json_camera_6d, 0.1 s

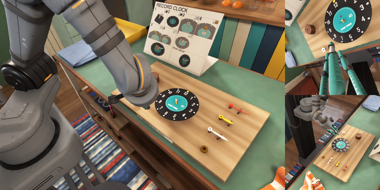R 19 15 645, 15 20 97, 87 44 -22, 41. Base. Camera 1452, -14 -70 -70
{"arm": {"position": [0.019, 0.015, 0.645], "rotation": [0.468, -0.876, 0.115, 0.872, 0.436, -0.224], "gripper": 0.041}, "base": [0.000, 0.000, 0.000]}

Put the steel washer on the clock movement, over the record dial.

{"arm": {"position": [-0.006, 0.001, 0.682], "rotation": [0.170, -0.907, 0.386, 0.977, 0.103, -0.189], "gripper": 0.041}, "base": [0.000, 0.000, 0.000]}
